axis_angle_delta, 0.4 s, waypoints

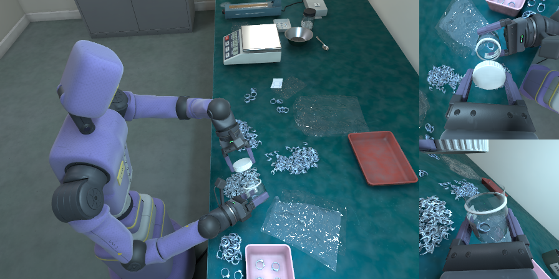R 504 -49 92, 82 57 0, 42 -61 67, 57. L 458 17 158, 34 -47 -81, -93 -28 -23, 55. Camera 434 -489 881, -8 64 -77, 100 3 -8

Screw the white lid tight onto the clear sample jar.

right position: 0.0 0.0 0.0; rotation: -0.51 0.47 0.72 0.1; gripper: 4.7
left position: 1.6 -3.0 -1.3; rotation: -0.73 -0.66 -0.18 5.9; gripper: 4.6
